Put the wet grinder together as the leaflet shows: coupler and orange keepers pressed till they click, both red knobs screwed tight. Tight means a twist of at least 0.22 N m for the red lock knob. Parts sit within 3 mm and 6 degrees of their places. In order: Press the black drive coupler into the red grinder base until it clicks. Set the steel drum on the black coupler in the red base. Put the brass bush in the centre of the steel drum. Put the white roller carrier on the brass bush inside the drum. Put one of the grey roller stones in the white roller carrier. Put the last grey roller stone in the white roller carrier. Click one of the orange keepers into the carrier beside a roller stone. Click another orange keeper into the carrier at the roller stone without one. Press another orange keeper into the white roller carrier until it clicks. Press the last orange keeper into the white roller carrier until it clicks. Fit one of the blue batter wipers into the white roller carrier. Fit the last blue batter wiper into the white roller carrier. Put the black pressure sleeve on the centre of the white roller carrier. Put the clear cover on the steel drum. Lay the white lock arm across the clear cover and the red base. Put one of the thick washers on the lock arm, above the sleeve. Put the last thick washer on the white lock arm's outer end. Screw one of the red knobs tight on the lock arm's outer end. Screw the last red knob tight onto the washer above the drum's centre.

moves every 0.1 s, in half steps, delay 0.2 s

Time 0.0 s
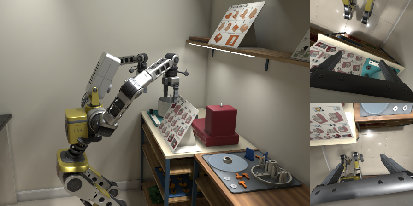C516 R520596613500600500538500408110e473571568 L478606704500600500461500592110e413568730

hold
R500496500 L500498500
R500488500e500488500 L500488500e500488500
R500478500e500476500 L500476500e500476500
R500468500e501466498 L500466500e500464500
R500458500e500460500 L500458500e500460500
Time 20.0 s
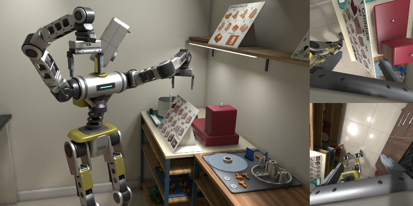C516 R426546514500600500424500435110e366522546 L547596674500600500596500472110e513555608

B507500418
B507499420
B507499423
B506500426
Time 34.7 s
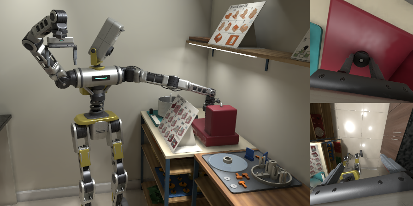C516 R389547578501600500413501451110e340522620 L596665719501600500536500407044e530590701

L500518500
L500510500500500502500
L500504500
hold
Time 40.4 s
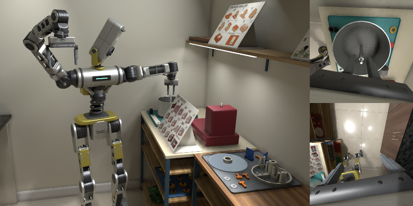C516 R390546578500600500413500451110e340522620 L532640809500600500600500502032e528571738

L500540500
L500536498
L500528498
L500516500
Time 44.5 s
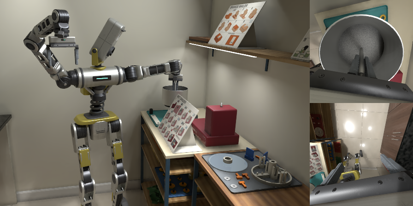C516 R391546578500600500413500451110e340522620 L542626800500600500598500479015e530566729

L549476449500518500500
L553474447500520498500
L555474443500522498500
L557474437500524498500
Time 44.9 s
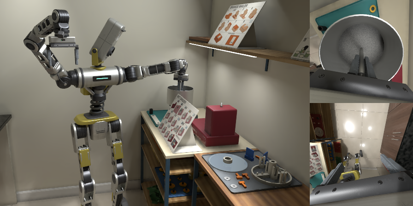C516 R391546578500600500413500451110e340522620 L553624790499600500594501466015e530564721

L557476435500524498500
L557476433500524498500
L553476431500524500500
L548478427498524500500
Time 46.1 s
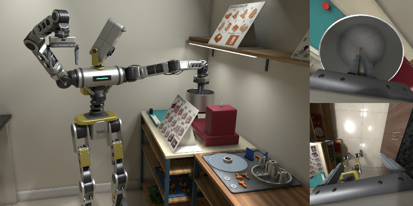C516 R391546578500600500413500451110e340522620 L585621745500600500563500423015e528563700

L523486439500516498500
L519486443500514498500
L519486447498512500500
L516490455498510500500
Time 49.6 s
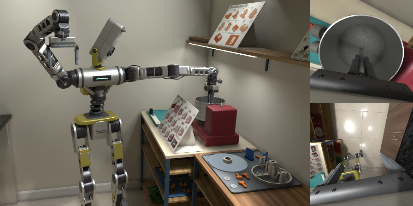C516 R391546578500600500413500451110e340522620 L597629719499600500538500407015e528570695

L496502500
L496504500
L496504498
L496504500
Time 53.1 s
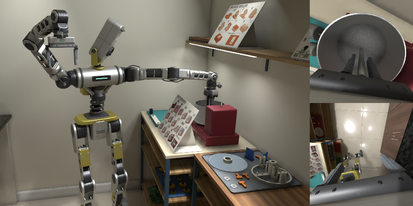C516 R390547578500600500413500451110e340522620 L597636719500600500538500407034e529574695

L496420500500502500500
L486406505500504500500
L470404510500506500500
L443426519500510500500
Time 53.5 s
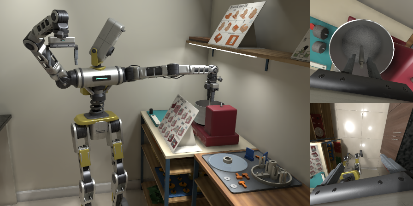C516 R390547578500600500413500451110e340522620 L596620719500600500536500407034e528565695

L419454528500516500500
L419480528500518500500
L433498523500516502500
L459516514500510502500
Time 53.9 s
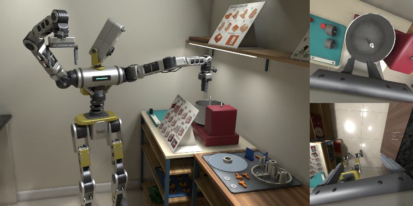C516 R390547578500600500413500451110e340522620 L581608724501600500527499404034e521555685

L480526509502506502500
L494524502502504502500
L498516500
L500508500
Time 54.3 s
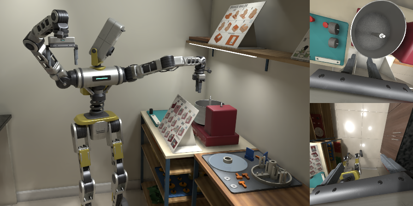C516 R391547578500600500413500451110e340522620 L575612726500600500521500402034e519555682

hold
hold
hold
B501500498
B503500491
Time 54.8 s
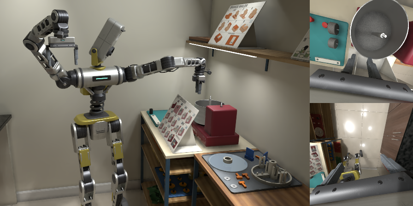C516 R390547578500600500413500451110e340522620 L575613726500600500521500402034e519556682

B506500481
B509500471
R498500498 L500500496500502500500 B512499461
B515499452
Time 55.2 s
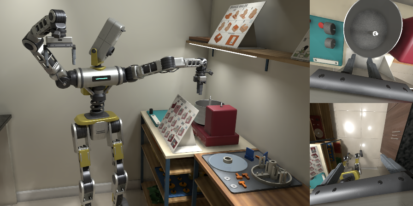C516 R385546577500600500410500456110e337522621 L578613716500600500516500401034e519556674

B517499444
L500500498 B520499437
L500500498 B522499431
B523499426
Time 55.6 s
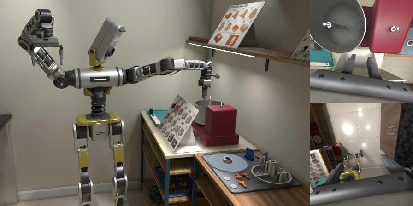C516 R369546575500600500404500471110e328522626 L581613681500600500499500400034e516556649

R497502499 B524498422
L500498500 B525498420
R498500501 L499498498 B525498418
B525498418
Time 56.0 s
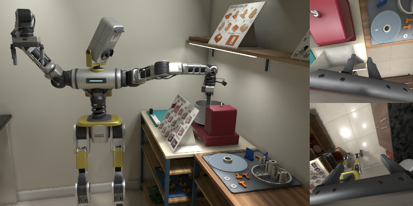C516 R345547576500600500400500493110e317522636 L576613631500600500477500403034e506556615

B525498419
B525498422
B523498425
B522499430
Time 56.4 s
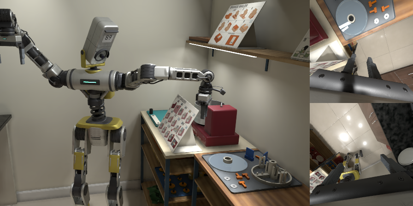C516 R321546584500600500402500517110e309522648 L558613581500600501454500411034e486556583

B520499436
L501500501 B518499444
L502500501 B515499451
B512500460
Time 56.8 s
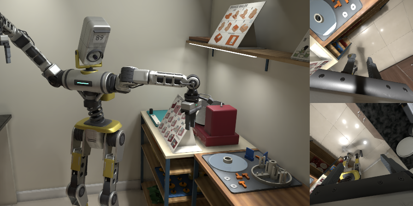C516 R304547593500600500407500536110e304522659 L536613546500600501438500422034e466556561

L503500502 B509500469
R503500499 B506500479
B503500489
R501500498 L502500504 B499500500
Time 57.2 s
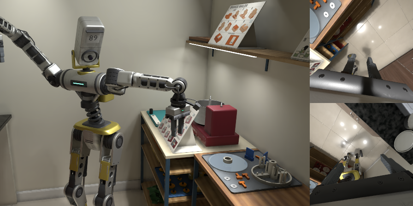C516 R296547600500600500411500545110e302522665 L523613530500600501430500428034e454556552

B494500510
B487500520
B481499530
R503498502 B474499540
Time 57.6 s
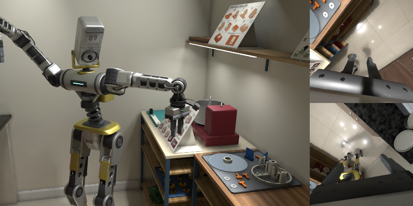C516 R298547599500600500410500543110e303522664 L527613535500600501432500427034e458556555

L502500504 B469499548
R503498500 L503500502498498499500 B464498555
L503500502 B459498563
L499498502500500500500 B455497569
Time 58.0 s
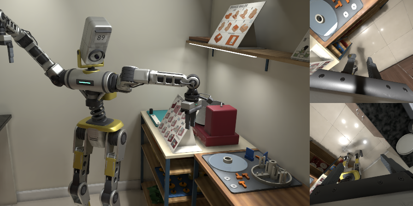C516 R313546597500600500405500530110e309522662 L548614565500600500443500418034e476556575

B452497574
R501500501 L501500501 B449496578
B447496581
L500500503 B447496582
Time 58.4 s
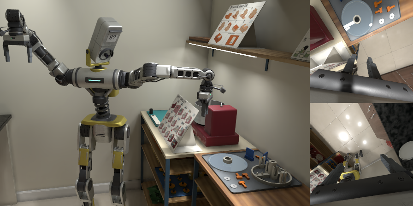C516 R335546597500600500400500509110e317522660 L572613617500600500462500407034e500556612

B447496582
B448496581
B449496579
B451496575
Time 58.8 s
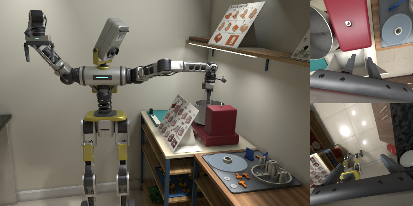C516 R360547604500600500401500484110e327522661 L584614681500600500486500401034e516556658

B454497570
L499498498 B458498564
B463498558
B468498550
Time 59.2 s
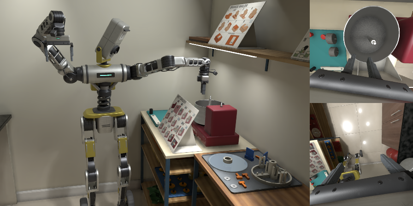C516 R379546615500600500407500464110e335522663 L582613737500600500507500400034e520555700

L499500496 B474499541
R498502498 B479500532
B485500523
R498500498 L500500498 B492500513
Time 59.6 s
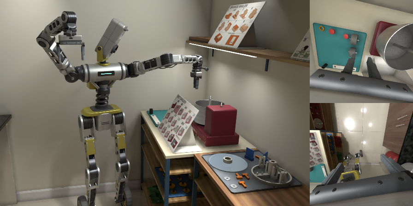C516 R389546623500600500412500452110e339522665 L575613770500600500520500402034e519555725

L500500496
hold
hold
hold
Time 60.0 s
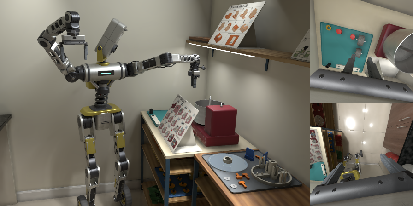C516 R391547624500600500413500450110e340522666 L574613775500600500522500402034e518556730

hold
hold
hold
R500504500 L500504500
R500516500e500516500 L500516500e500516500
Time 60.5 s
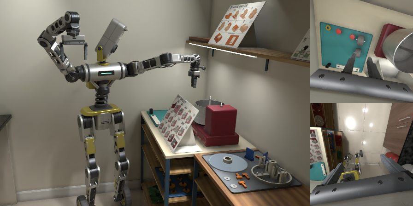C516 R391547624500600500413500450110e340522666 L574613775500600500522500402034e518556730

R500532500e500534500 L500534500e500534500
R500546500e500544500 L500546500e500544500
R500546500e498544500 L500546500e500544500
R500540500e502542500 L500538500e500540500
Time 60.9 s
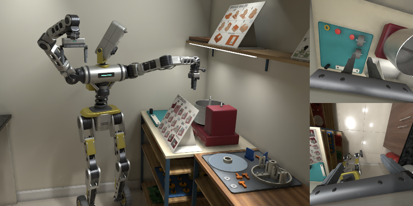C516 R391553624500600500413500450110e340528666 L574620775500600500522500402034e518562729

R500524500e504530500 L500524500e500530500
hold
hold
hold
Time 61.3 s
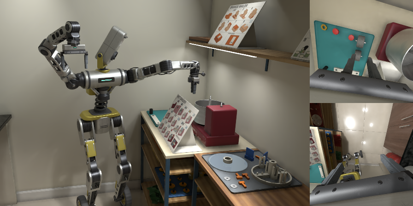C516 R391558624500600500413500450110e340534666 L574625775500600500522500402034e518568730

hold
L499510518500500500517
L497520538
L496532558
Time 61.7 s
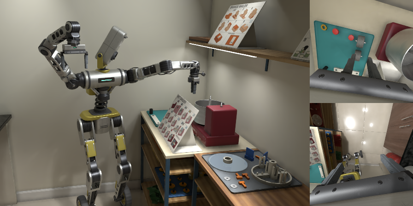C516 R391558624500600500413500450110e340534666 L574626776500600500522500402049e518568730

L497540572
L495548588
L496554598
L496560602
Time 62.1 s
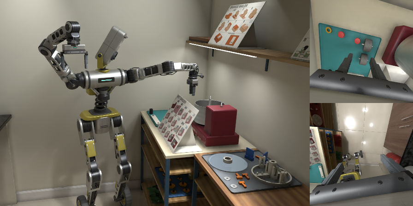C516 R391558624500600500413500450110e340534666 L573634791500600500522500402051e524571739

L496564600
L494564600
L494566598
L496566596
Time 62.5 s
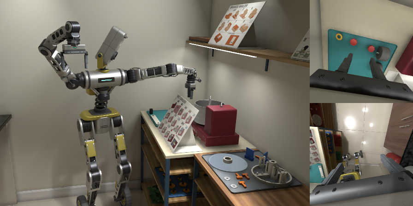C516 R391558624500600500413500450110e340534666 L572647813500600500522500402051e529578757

L496564590
L497556576
L498546562
L498534544
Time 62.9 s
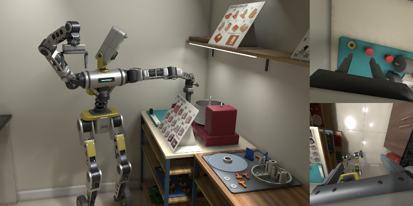C516 R391558624500600500413500450110e340534666 L571661832500600500522500402051e529587776

L499524532
L499514522
L499510514
hold
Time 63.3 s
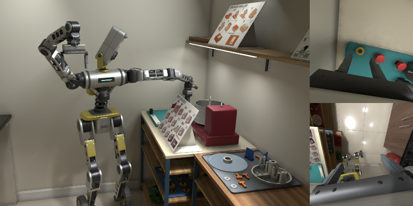C516 R391558624500600500413500450110e340534666 L571667839500600500522500402051e527591786

L500502502
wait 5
L502500498
hold
hold
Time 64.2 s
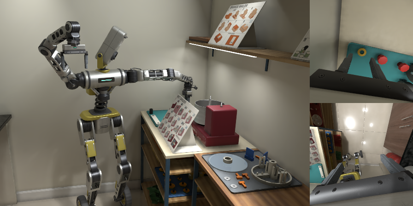C516 R391558624500600500413500450110e340534666 L570667840500600500522500402051e527591787

hold
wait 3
L498518498500508500500
L498536498500516500500
L496552498500520500500
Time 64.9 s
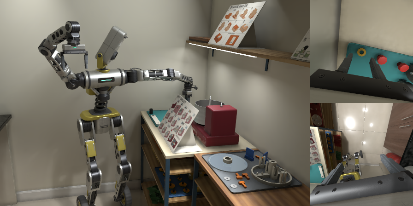C516 R391558624500600500413500450110e340534666 L571669840500600500520500402051e527591787

L496556498500522500500
L498548498500516500500
L500536500500508500500
L500524500
